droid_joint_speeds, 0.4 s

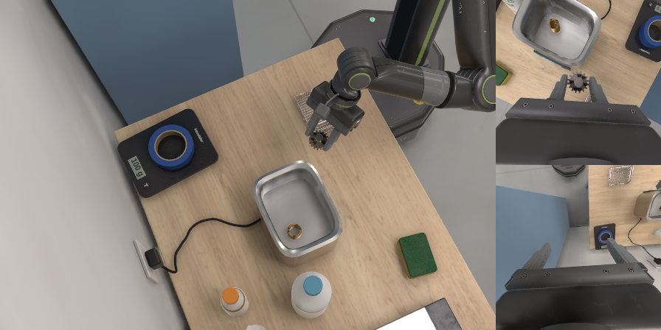R joints 118 -6 7 26 -116 32, 613 72 522, 0 0 -100, 0 100 0, 110. L joints 13 56 115 -136 96 43, 503 462 204, 42 17 -89, 38 -93 0, 41. Torso joints 860. Camera 776 901 1480, -8 -33 -94, -92 40 -6

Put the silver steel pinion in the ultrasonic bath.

[0.02, -0.01, -0.04, 0.00, 0.02, -0.01, 0.00, 0.49, -0.31, -0.89, -0.23, -0.16, -0.69, 0.71, 0.001]
